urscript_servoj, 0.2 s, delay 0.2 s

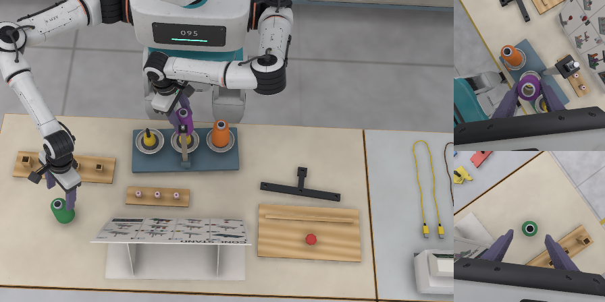R joints 114 48 -126 91 -89 71 -95, 549 -354 147, 19 -18 -97, -70 -71 0, 80. L joints 113 -2 -99 108 -72 89 -6, 304 -13 192, 10 24 -97, 93 -37 0, 52. Torso joints 355. Base. Camera 1084 93 1677, -42 2 -91, -4 100 4
servoj([1.9899, 0.8364, -2.1920, 1.5894, -1.5612, 1.2411, -1.6583]) # right
rq_move(95) # right
servoj([1.9691, -0.0319, -1.7312, 1.8792, -1.2629, 1.5548, -0.1134]) # left
rq_move(152) # left
set_torso([0.355])
set_base([0.000, 0.000, 0.0000])

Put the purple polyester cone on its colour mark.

servoj([1.9904, 0.8368, -2.1919, 1.5905, -1.5613, 1.2412, -1.6577]) # right
servoj([1.8856, -0.0632, -1.8304, 1.8916, -1.3668, 1.4736, -0.0722]) # left
rq_move(171) # left
set_base([0.000, 0.000, 0.0001])
